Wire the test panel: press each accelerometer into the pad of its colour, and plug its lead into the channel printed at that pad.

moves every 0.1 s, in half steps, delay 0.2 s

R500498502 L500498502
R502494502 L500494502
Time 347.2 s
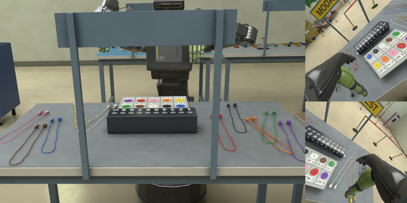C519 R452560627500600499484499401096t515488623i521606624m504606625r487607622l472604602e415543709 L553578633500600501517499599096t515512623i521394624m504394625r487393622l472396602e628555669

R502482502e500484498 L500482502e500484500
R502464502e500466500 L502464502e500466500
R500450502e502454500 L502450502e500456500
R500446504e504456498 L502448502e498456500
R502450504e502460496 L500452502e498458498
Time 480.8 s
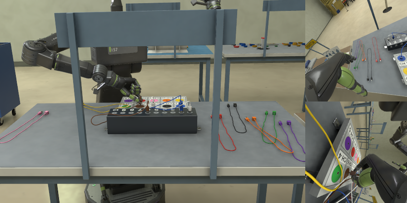C519 R486619602569564465545500589003t514534624i516558625m507545563r490543556l478542551e375558588 L581554631500600501463499593096t515512623i521394624m504394625r487393622l472396602e586543718

R493498483
R495498484
R495498482
R495498482
R495498484
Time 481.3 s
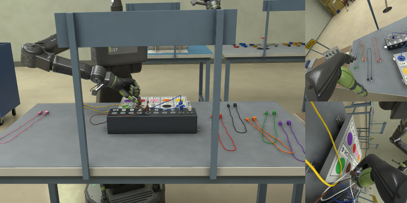C519 R485619597569564465545500589003t514534624i516558625m507545563r490543556l478542551e372561589 L581554631500600501463499593096t515512623i521394624m504394625r487393622l472396602e586543718

R493498483
R493498483
R495496486
R498484498
R501472512
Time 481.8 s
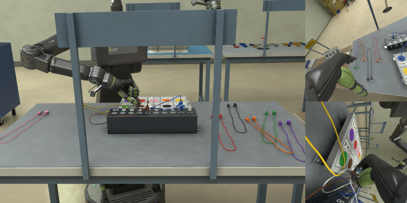C519 R484619592569564465545500589003t514534624i516558625m507545563r490543556l478542551e371563590 L581554631500600501463499593096t515512623i521394624m504394625r487393622l472396602e586543718

R504468532
R505472544
R505480544
R503486534
R500490520
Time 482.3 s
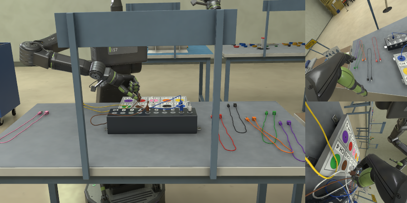C519 R485613595569564465545500589003t514534624i516558625m507545563r490543556l478542551e371558589 L581554631500600501463499593096t515512623i521394624m504394625r487393622l472396602e586543718

hold
hold
hold
R498506500504500496500
R496512500508500495500
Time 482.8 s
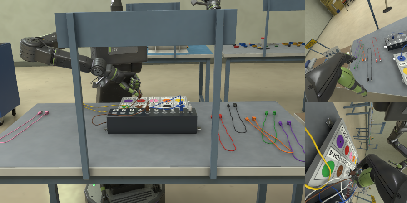C519 R486611601569564465545500589003t514534624i516558625m507545563r490543556l478542551e373555588 L581554631500600501463499593096t515512623i521394624m504394625r487393622l472396602e586543718

R496518498511500493500
R496520498513500493500
R496522500508500495500
R496520500
R498516500
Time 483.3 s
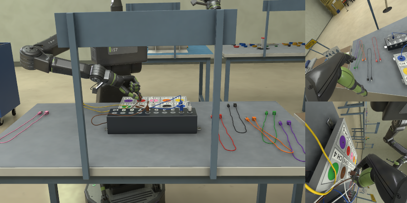C519 R485616601572563471545490589003t514534624i516558625m507545563r490543556l478542551e370564591 L581554631500600501463499593096t515512623i521394624m504394625r487393622l472396602e586543718

R498512500
R498508502
R498508502
R498506502
hold
